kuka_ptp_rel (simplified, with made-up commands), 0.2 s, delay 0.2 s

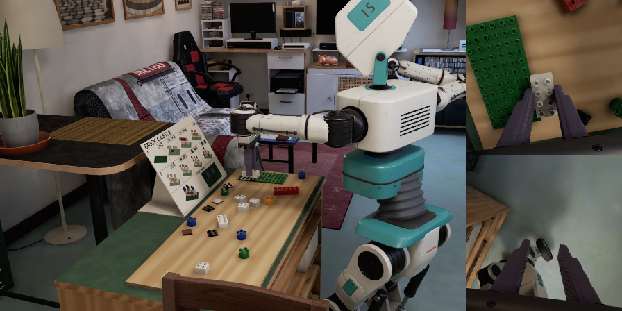R joints 128 92 -105 133 -75 107 -98, 280 -370 194, 0 0 -100, -63 -78 1, 44. L joints 90 28 -96 76 -88 84 -105, 545 164 65, -1 0 -100, -46 89 0, 30. Torso joints 334. Base. Camera -897 1406 803, 74 -59 -33, -64 -77 -4

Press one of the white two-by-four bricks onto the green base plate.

R: PTP_REL {A1 0.03, A2 0.00, A3 0.03, A4 0.06, A5 0.04, A6 0.02, A7 0.07}
L: PTP_REL {A1 -0.81, A2 -6.69, A3 0.22, A4 -10.43, A5 0.24, A6 0.18, A7 -2.91}
L: GRIP(0.0)
